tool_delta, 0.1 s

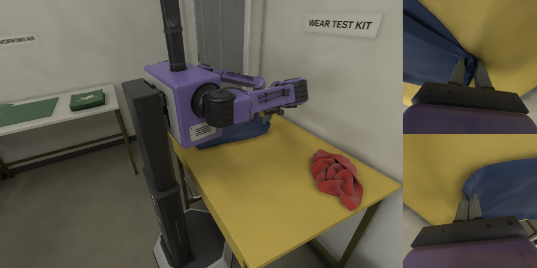R 324 608 1057, -17 97 18, -91 -9 -41, 6. L 291 644 1181, -10 97 -23, 90 19 39, 26. Base. Camera 1502, -4 53 85, 100 8 0

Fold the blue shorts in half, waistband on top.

R500500500500500500498 L500496503500501500497 B500500500
